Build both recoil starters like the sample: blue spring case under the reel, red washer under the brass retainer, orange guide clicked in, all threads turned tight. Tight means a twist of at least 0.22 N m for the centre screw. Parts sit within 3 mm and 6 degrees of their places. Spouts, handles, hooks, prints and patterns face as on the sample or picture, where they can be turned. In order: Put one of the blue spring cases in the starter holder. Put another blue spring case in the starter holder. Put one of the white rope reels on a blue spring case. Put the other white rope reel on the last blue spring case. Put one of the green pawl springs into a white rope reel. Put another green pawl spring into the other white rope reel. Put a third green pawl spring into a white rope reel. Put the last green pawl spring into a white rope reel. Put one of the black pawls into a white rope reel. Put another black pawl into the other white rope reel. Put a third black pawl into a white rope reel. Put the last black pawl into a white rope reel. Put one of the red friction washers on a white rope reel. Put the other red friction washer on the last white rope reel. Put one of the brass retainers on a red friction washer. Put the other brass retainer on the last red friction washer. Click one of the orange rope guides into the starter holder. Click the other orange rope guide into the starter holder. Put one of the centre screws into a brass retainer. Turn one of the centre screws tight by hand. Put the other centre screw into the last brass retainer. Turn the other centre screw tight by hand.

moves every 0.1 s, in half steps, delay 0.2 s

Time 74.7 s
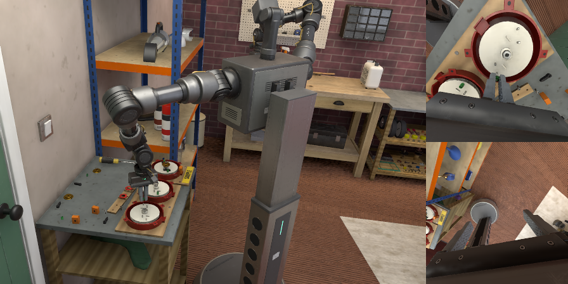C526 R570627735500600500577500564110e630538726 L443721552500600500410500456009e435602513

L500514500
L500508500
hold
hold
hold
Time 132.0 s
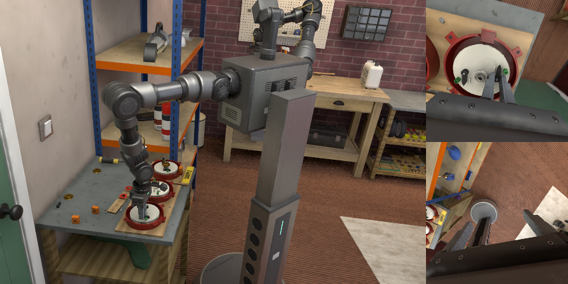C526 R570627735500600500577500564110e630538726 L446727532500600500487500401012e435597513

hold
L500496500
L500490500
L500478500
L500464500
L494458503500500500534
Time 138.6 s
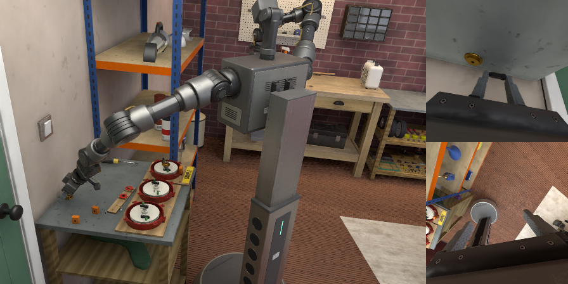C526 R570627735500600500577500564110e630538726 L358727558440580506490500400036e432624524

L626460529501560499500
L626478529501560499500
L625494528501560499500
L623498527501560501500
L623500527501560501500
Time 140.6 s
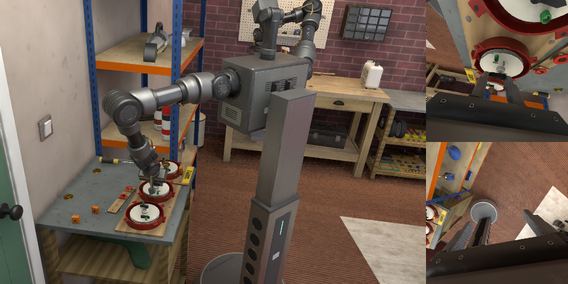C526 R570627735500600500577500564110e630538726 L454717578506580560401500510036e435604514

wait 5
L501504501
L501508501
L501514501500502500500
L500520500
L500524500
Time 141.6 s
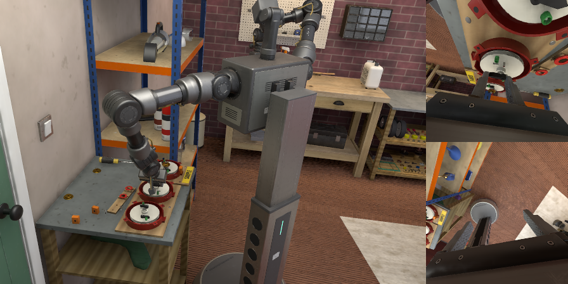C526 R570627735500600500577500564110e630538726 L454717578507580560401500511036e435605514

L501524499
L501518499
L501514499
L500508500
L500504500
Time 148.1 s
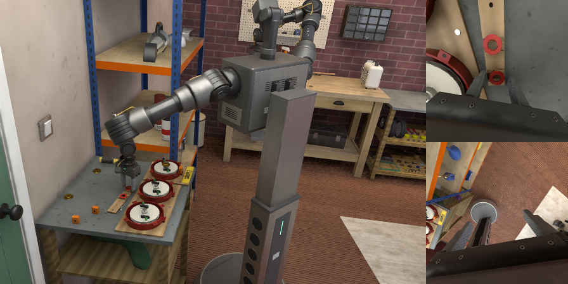C526 R570627735500600500577500564110e630538726 L420733590500600500413500549048e428634538

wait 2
L501496499
L504488499
L517468497500502500500
L533448496500504500500
L559432491500508500500
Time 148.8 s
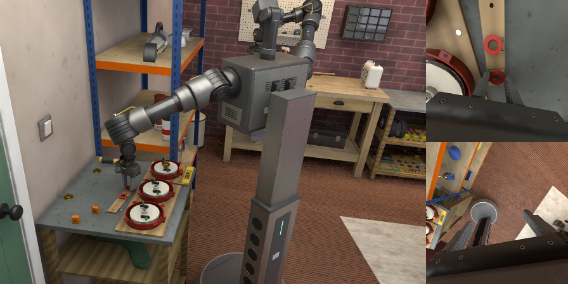C526 R570627735500600500577500564110e630538726 L420732590500600500413500549033e428633538

L579428489500510500500
L596436486500510500500
L599452486500510500500
L592476487499510499500
L578494490499510499500
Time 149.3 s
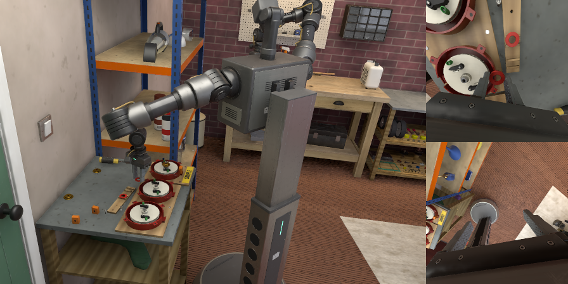C526 R570627735500600500577500564110e629538726 L434718588500600500416500554033e428626532

L555508493e497512511
L537512494500504500500e497506508
L520510497e497502506
hold
hold
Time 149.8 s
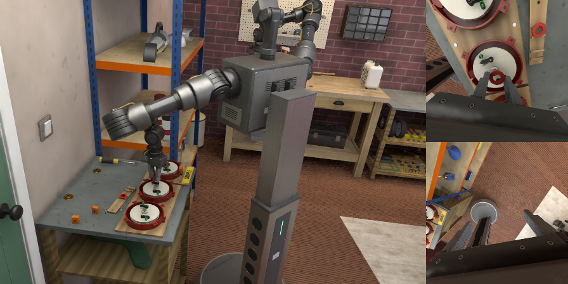C526 R570627735500600500577500564110e630538726 L451716586500600500419500559033e428627533

L500500500
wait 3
L500500500
hold
hold
L500504500
L500508500
L500516500
L500524500
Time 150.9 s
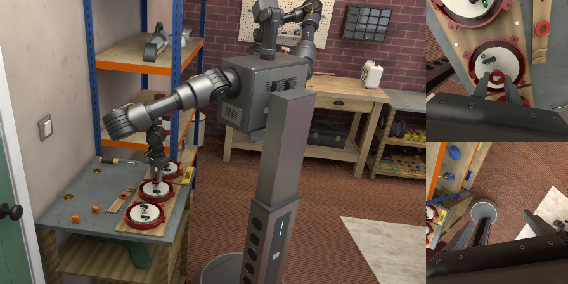C526 R570627735500600500577500564110e630538726 L452717586500600500420500560033e428628534

L500528500
L500526500
L500520500
L500514500
L500508500
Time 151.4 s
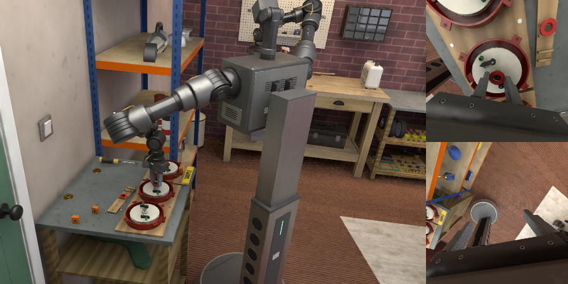C526 R570627735500600500577500564110e630538726 L452723586500600500420500559033e429630534

hold
hold
hold
L500500500500500500508
hold
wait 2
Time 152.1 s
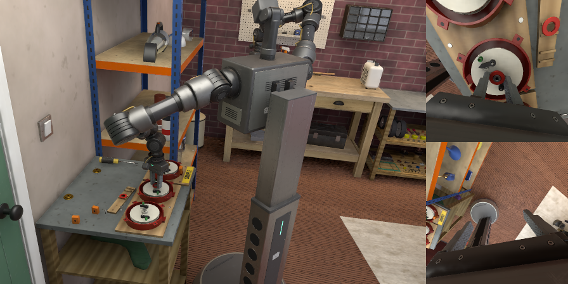C526 R570627735500600500577500564110e630538726 L452724586500600500420500559033e429631534

L500496500
L499490499
L487480496500494500500
L469470489500486500500
L442470482500476500508
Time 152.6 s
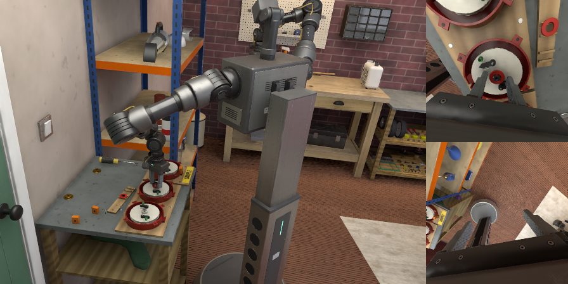C526 R570627735500600500577500564110e630538726 L452723586500600500420500559041e429631534

L415482472500464500500
L397500465500456500500
L390512461500452500500
L397522465500456500500
L411526470500462500500
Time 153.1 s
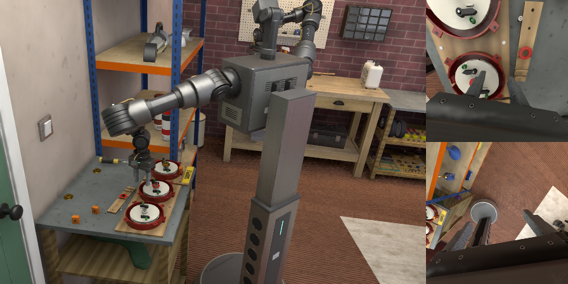C526 R570627735500600500577500564110e630538726 L434719580500600500407500537049e429621528

L436526479500472500500
L459522485501482501500
L477514492501490501500
hold
L497502500
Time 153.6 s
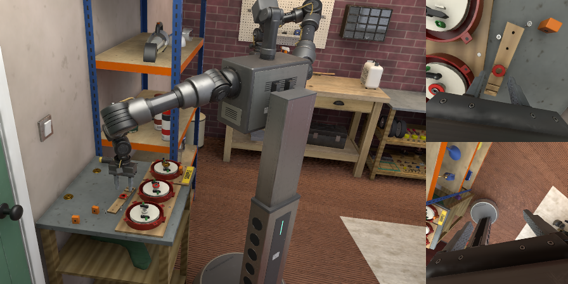C526 R570627735500600500577500564110e630538726 L418725574500600500401500512049e429619526

hold
hold
hold
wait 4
L500502500
L500506500
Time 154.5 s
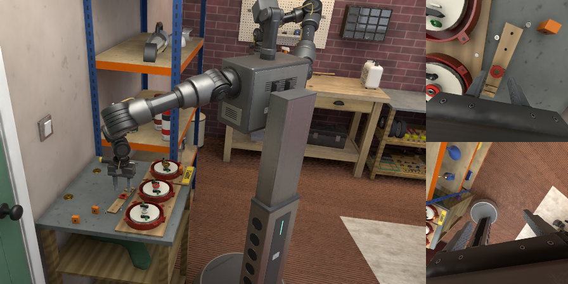C526 R570627735500600500577500564110e630538726 L417725574500600500401500511049e429619526

L501514499
L501520499
L501524499
L501524501
L501522501
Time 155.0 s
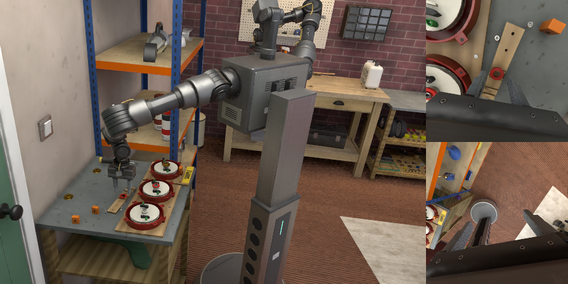C526 R570627735500600500577500564110e630538726 L417728574500600500401500511049e429621526

L500518500
L500512500
L500508500
hold
L500502500
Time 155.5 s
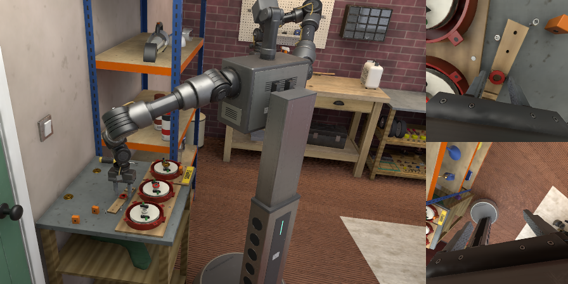C526 R570627735500600500577500564110e630538726 L417733574500600500401500511049e429624528

hold
L500500500500500500482
L500500500
hold
hold
hold
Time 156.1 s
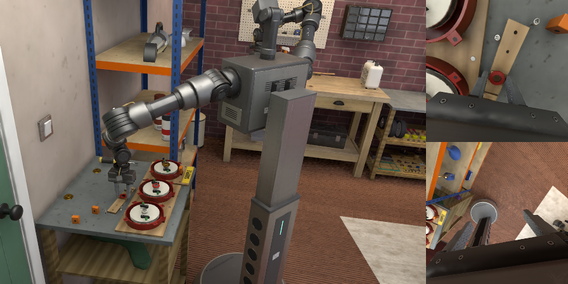C526 R570627735500600500577500564110e630538726 L417733574500600500401500511033e429624528

L500500500500500500497
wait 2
L500494500
L503488497
L513468487500498500500
L525450472500494500500
L545430449500488500500
L562426429500484500500
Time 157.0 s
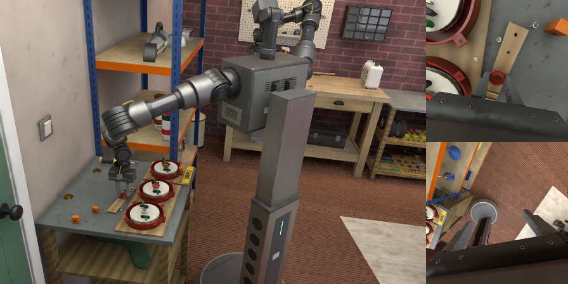C526 R570627735500600500577500564110e630538726 L418730572500600500401500511033e429622527

L576434415499482499500
L582452409499480499500
L582472409500480500500
L576488415500480500500
L561500431500484500500
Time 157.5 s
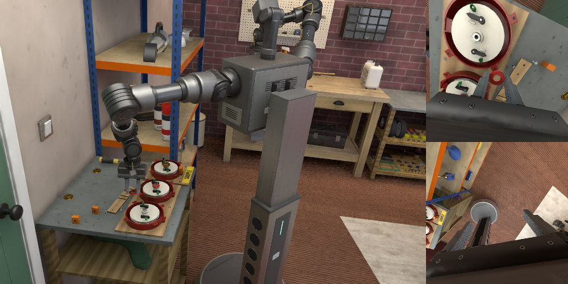C526 R570627735500600500577500564110e630538726 L434715555500600499400500497033e433600515

L548510443501488499500
L531514463501492499500
L518512479
L508508491
hold
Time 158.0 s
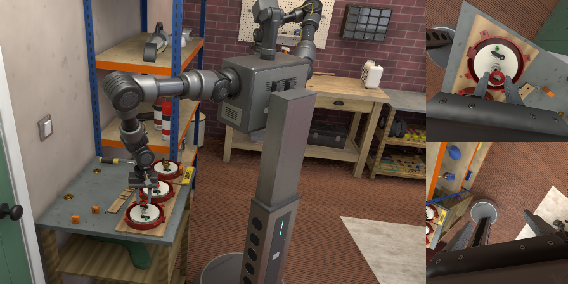C526 R570627735500600500577500564110e630538726 L446716541500600500401500486033e436590513

hold
hold
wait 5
L500504500
L500508500
L500516500
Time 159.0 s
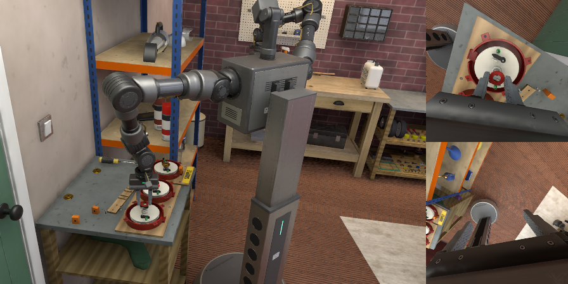C526 R570627735500600500577500564110e630538726 L447717540500600500401500486033e436590513

L500524500
L501526499
L501526499
L501520499
L499514499
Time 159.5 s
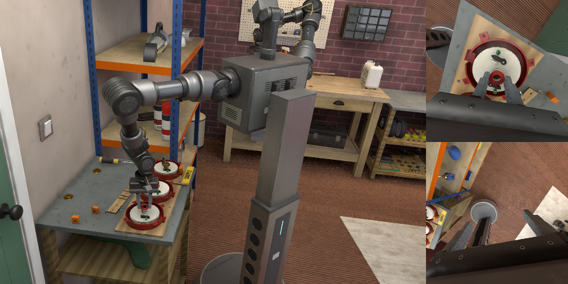C526 R570627735500600500577500564110e630538726 L447721540500600500401500486033e435594513

L500508500
hold
hold
L500500500
hold
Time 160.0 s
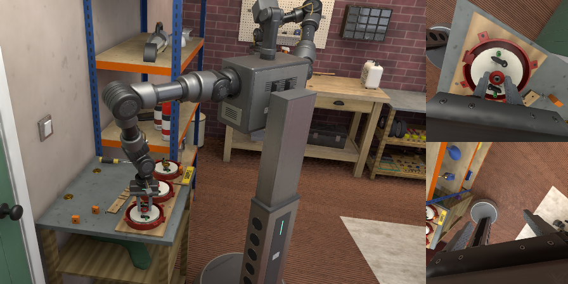C526 R570627735500600500577500564110e630538726 L447724540500600500401500486033e435598513

hold
L500500500500500500508
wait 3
L500496500
L499490501
L490478510
L479468527
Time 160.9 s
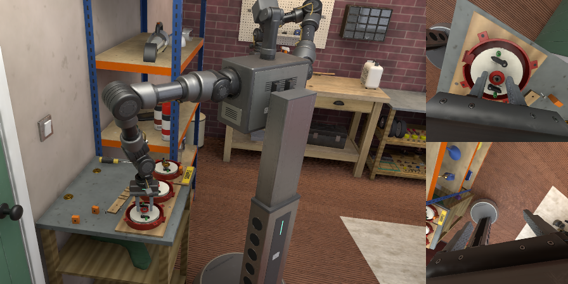C526 R570627735500600500577500564110e630538726 L447724540500600500401500486041e435598513

L462470547503502500504
L444480568
L431494584503504500500
L421498593503504500500
L420500595506504500500
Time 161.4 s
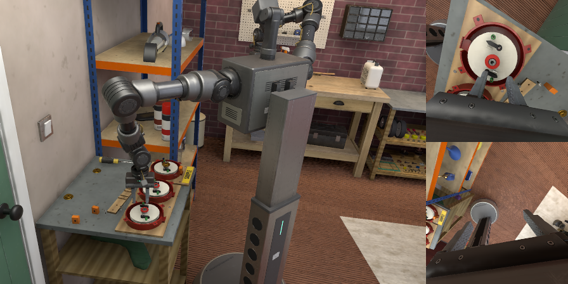C526 R570627735500600500577500564110e630538726 L441718548500600501401500486045e435595514

L418500596506504500500
L420500595504504501500
L420500598503504500500e475570554
L420500598503504500500
L418500599504504501500
